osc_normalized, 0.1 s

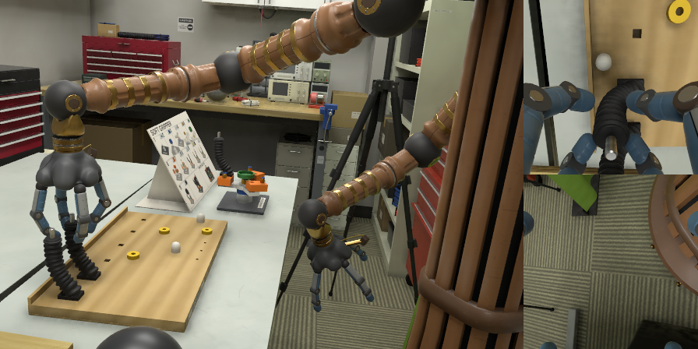R 360 17 620, 5 -52 -85, -13 84 -52, 195, tips 0 -110 179, 109 0 179, 0 109 179, -109 0 179. L 423 761 877, 0 -1 -100, 17 -99 1, 52, tips 0 36 179, 36 0 179, 0 -35 179, -36 0 179. Base. Camera -601 907 1311, 82 -50 -28, -50 -86 7

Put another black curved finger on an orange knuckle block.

[0.000, 0.000, 0.000, 0.000, 0.000, 0.000, -1.00, 0.000, 0.000, 0.000, 0.000, 0.000, 0.000, 0.000, 0.000, 0.000, 0.000, 0.000, 0.000, 0.003, 0.001, -0.013, 0.000, 0.000, 0.000, 0.47, 0.000, 0.000, 0.000, 0.000, 0.000, 0.000, 0.000, 0.000, 0.000, 0.000, 0.000, 0.000, 0.000, 0.000, 0.000]
